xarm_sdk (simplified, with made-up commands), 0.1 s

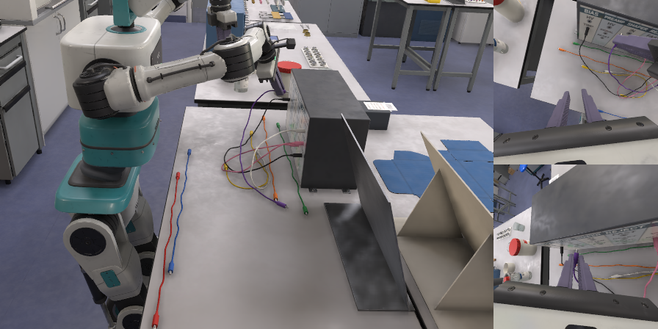R 510 236 1063, 37 47 -80, -16 -82 -55, 11. L 330 319 1132, 13 6 -99, 42 -91 0, 30. Base. Camera 323 -1235 1593, 6 87 -48, 100 -3 5
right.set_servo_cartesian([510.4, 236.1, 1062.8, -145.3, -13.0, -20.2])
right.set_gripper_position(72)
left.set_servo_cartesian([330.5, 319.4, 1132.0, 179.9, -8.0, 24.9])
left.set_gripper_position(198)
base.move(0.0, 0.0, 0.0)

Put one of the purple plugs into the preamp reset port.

right.set_servo_cartesian([516.2, 264.7, 1015.4, -141.2, -12.6, -14.3])
right.set_gripper_position(0)
left.set_servo_cartesian([330.5, 318.8, 1131.9, 179.9, -8.0, 24.9])
base.move(-0.1, 0.0, 0.0)
